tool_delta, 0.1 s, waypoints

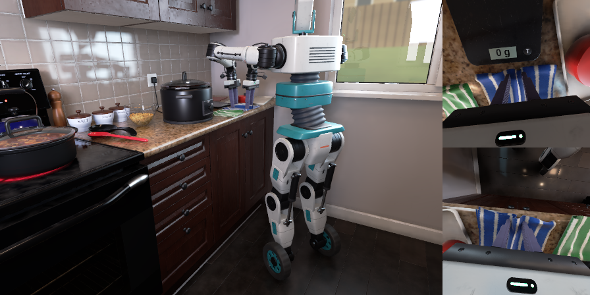R 166 299 1755, -9 99 6, -58 -1 -81, 32. L 79 299 1819, 8 100 -5, 59 0 81, 32. Base. Camera 1226, -1 31 95, 100 3 0

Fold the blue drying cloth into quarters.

R500500504500500499495 L500500505500500499496 B500500500
